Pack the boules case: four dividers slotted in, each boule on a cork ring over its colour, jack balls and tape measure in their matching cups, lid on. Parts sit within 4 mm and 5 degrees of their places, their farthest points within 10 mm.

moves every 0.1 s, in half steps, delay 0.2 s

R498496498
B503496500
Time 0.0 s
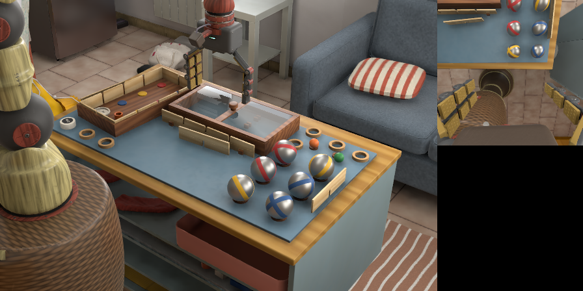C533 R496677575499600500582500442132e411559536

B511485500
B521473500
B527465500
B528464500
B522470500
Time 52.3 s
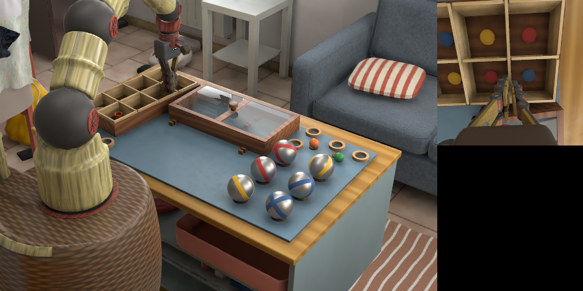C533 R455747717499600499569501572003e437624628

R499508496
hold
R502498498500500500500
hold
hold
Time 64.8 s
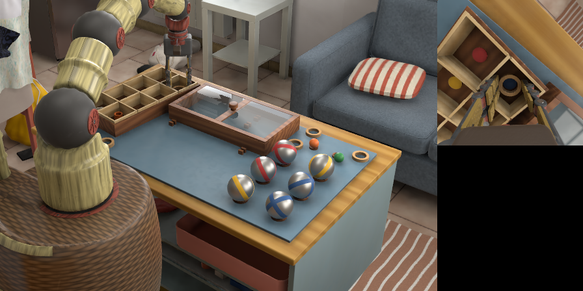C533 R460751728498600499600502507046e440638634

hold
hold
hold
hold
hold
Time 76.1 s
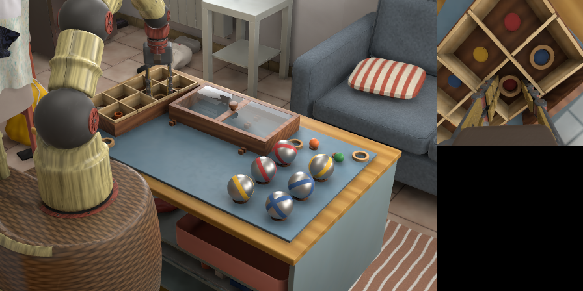C533 R445751712498600499599502511047e433621626

hold
hold
hold
hold
hold
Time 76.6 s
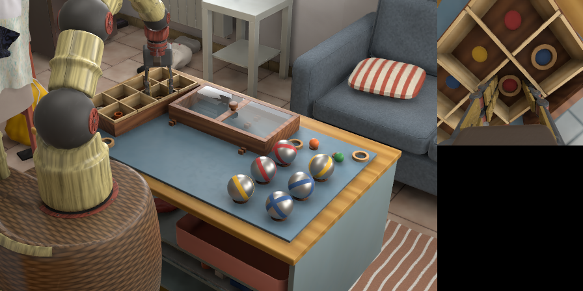C533 R445753712498600499599502511052e433622627

hold
R504476497
R506454497
R506424497
R509410490500500500510
R537418480
R569446462
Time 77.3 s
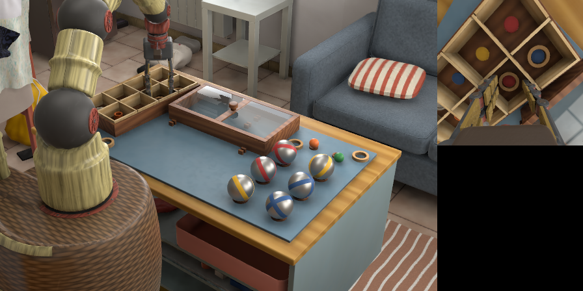C533 R446744712498600499599502511052e433617624

R589476451498502500500
R595490450
R595498448500502500500
R595498448500502500500
R595496448
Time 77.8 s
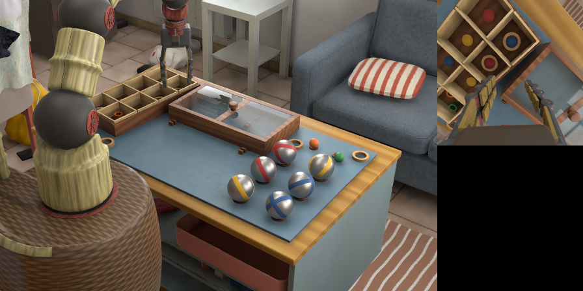C533 R463732703498600499599502510062e441607616

R595496448
R597498448500502500500
R597498448
R595498448500502498500
R595498448
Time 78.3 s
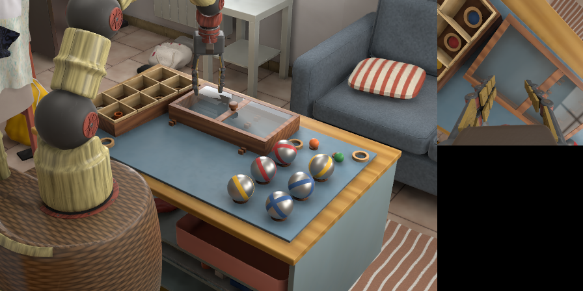C533 R489733689497600500600503509062e454605609

R595498450500502498500
R595498450
R595498448
R595498448500502500500
R597498448
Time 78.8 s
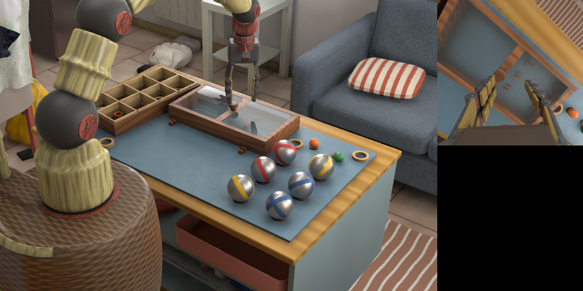C533 R514733676497600500600503507062e467605603

R597498448500502498500
R595498450
R593498450500502498500
R593498450
R593498448
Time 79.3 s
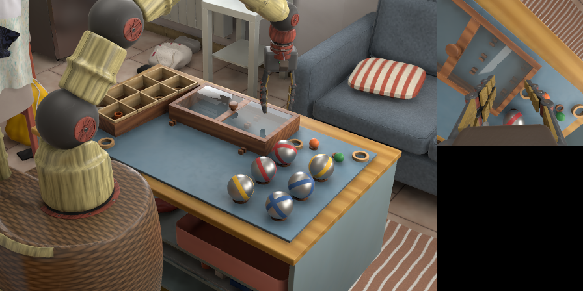C533 R540733663497600500600503506062e480610597

R593498448500502498500
R593498448
R593498450
R593502450500502498500
R591508451
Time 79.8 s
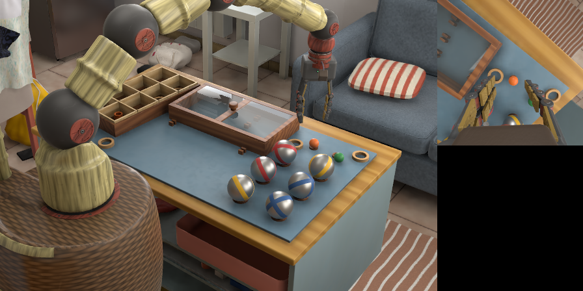C533 R566734650497600500600503505062e493618590

R589516451
R582530454500502498500
R572542460
R546548472
R520542487502502498500
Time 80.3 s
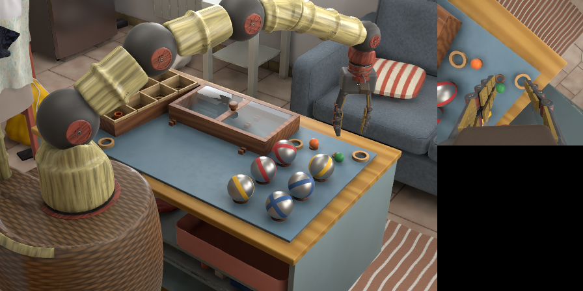C533 R591738637497600500600503503062e507634584

R502522498
hold
hold
hold
R496514499
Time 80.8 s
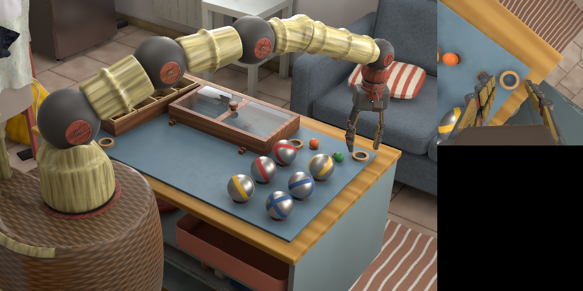C533 R598747633497600500600503502062e512645583

R496530501
R494536499498498500500
R496528499500498500480
R496514499500500498500
hold
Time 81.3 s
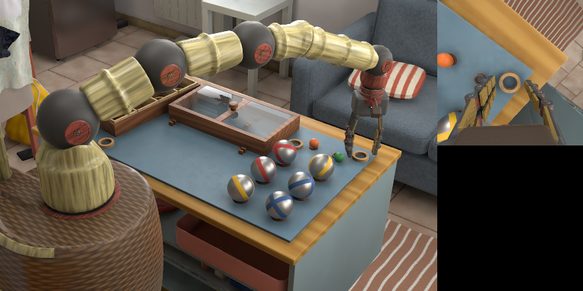C533 R598753633497600500600503503062e512649584

R494494499
hold
hold
hold
hold
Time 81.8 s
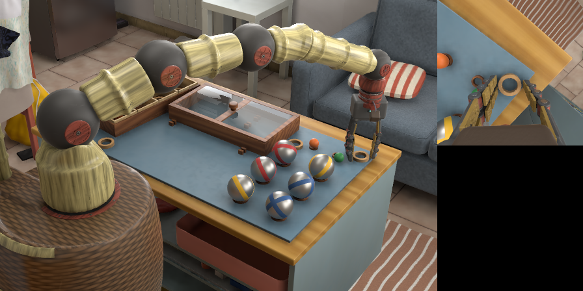C533 R598755633498600500600502503051e512650584

hold
R498476498500500500493
R496452499500500500504
R481422507
R456412517
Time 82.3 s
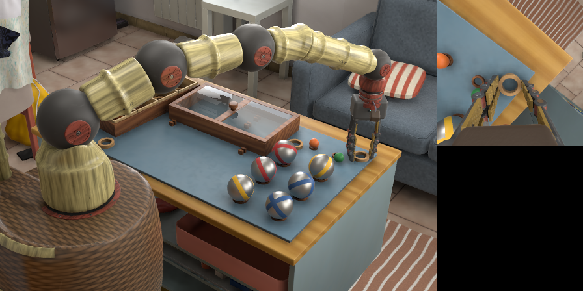C533 R598754633498600499600502503046e512650584

R433420533
R414442543
R403464550500498502500
R401474553
R401482553
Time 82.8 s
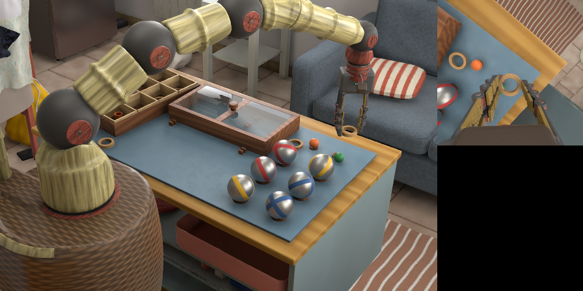C533 R588737638499600500600501503046e504628586

R401488553
R397492551
R397494551
R397496553
R399496553
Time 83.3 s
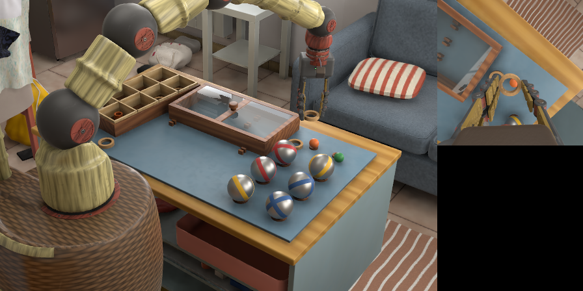C533 R559732654498600500600502503046e489615592

R399498553
R399496553
R399498551500498502500
R401496551
R401498551
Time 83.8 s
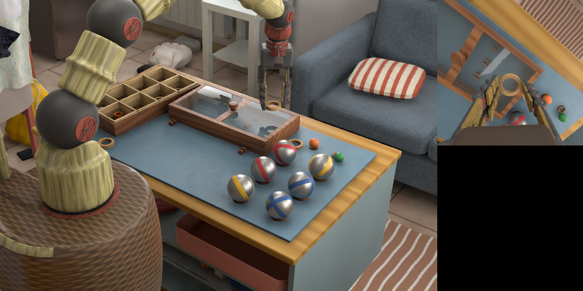C533 R533733669498600500600502503046e476609600

R401496553
R401496553
R401496551
R401498551
R403498550
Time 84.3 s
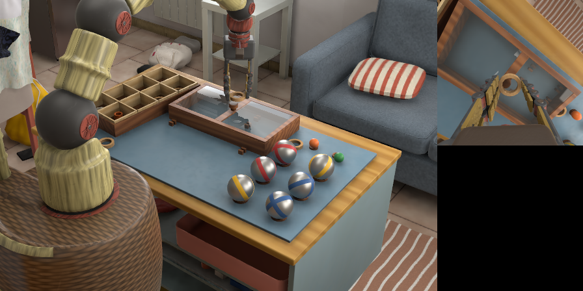C533 R506733684498600499600502504046e462607607

R403498550500498500500
R403496550
R401496551
R401496551502500502500
R403496550
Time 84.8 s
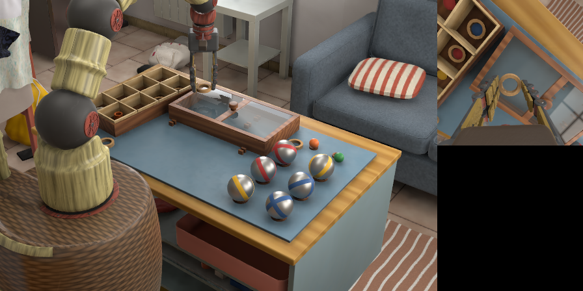C533 R480733699499600499600501505046e449608615

R403496550
R403498550
R401496551
R403500550500498502500
R407506548
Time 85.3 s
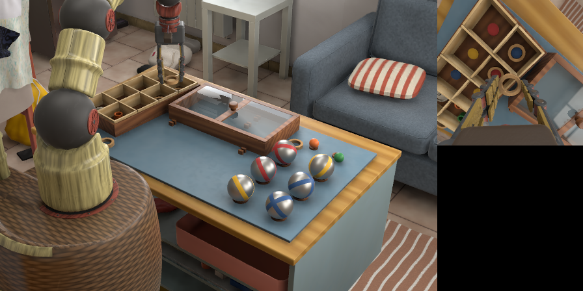C533 R453733713499600499600501505046e436613622

R422518541
R440528530
R466526514
R488516502
R499504496
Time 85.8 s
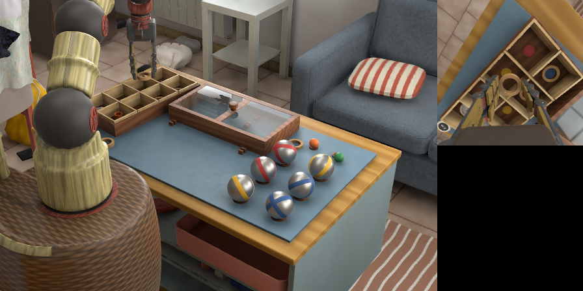C533 R431737726499600498600502506046e425624630

hold
hold
hold
R504512497502504500500
R508526497502506500500
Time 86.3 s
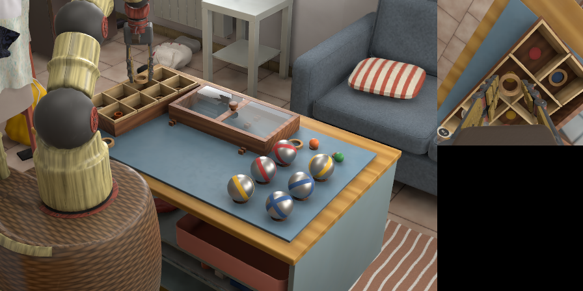C533 R429740727498600499600502506046e424626631

R505538495500504500500
R501538496
R497532496
R495522497
R497514496
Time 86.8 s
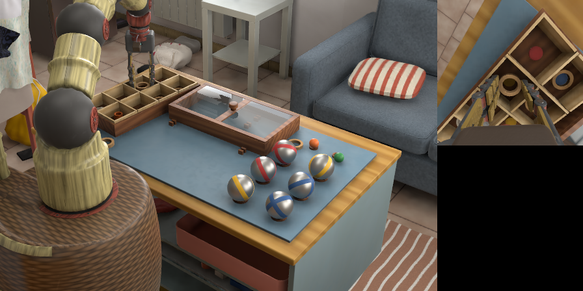C533 R430747727498600499600502503046e424630633

R499508496500500500510
R501502496500500500505
hold
hold
hold
